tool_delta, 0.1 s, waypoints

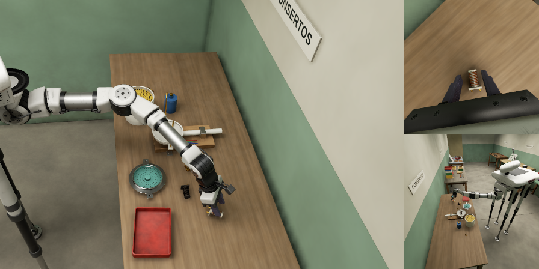R 209 1145 707, 41 91 -11, -30 2 -95, 44. Base. Camera 1200, 9 73 68, 99 -13 0

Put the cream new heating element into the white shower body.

R497500503 B500500500
